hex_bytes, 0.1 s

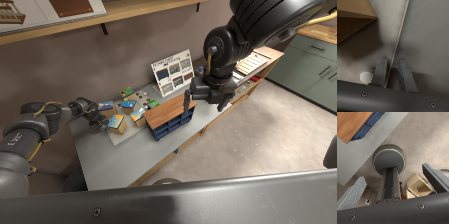R 120 318 246, 0 100 0, 100 0 8, 110. L -471 780 410, 0 100 0, -80 0 -60, 22. Base. Camera 796, 0 81 59, 100 0 0

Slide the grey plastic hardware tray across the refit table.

800800800800800800000800800800800800800FFF800800800
